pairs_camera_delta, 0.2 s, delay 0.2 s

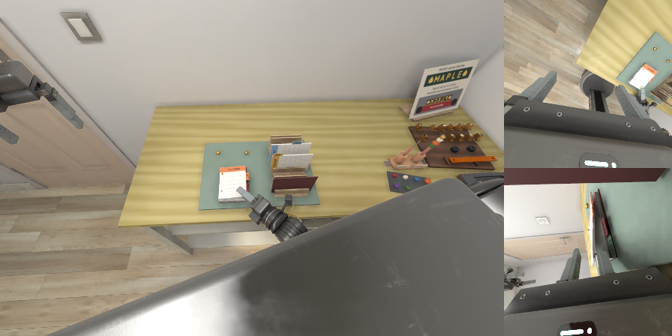R -33 85 665, -70 -49 52, 25 51 82, 28. L -424 -79 398, 0 54 84, 94 -29 19, 110. Base. Head -20 57. Camera 1454, 0 -54 -84

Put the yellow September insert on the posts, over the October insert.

R: position x=+10 y=+8 z=-8 | base forward=+0 left=+0 turn_left=+0.0
